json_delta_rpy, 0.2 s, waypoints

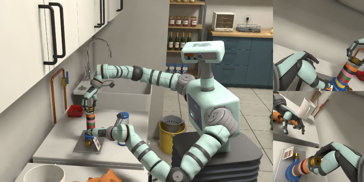R 635 -121 199, -1 -1 -100, 83 56 -1, 21, tips 13 20 104, 20 53 106, 5 54 106. L 613 21 149, 14 -90 -40, -99 -15 0, 41, tips 13 -3 104, 12 -76 105, 5 -37 62. Base. Camera 642 1285 832, -16 -92 -36, -99 16 2

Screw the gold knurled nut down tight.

{"right": {"position": {"x": 0.8, "y": -1.0, "z": 0.3}, "rotation": {"roll": 0.2, "pitch": -0.4, "yaw": -27.0}, "grip": 0.08, "thumb": {"thumb_x": 1.9, "thumb_y": 15.9, "thumb_z": -4.6}, "index": {"index_x": -1.8, "index_y": -8.8, "index_z": -2.9}, "middle": {"middle_x": -0.5, "middle_y": -10.0, "middle_z": -4.6}}, "left": {"position": {"x": 0.1, "y": 0.0, "z": -0.1}, "rotation": {"roll": 0.1, "pitch": 0.0, "yaw": 0.0}, "thumb": {"thumb_x": 0.0, "thumb_y": -0.1, "thumb_z": 0.0}, "index": {"index_x": 0.1, "index_y": 0.4, "index_z": -0.3}, "middle": {"middle_x": 0.0, "middle_y": 0.5, "middle_z": -0.1}}, "base": {"forward": -0.1, "left": -0.1, "turn_left": 0.0}}
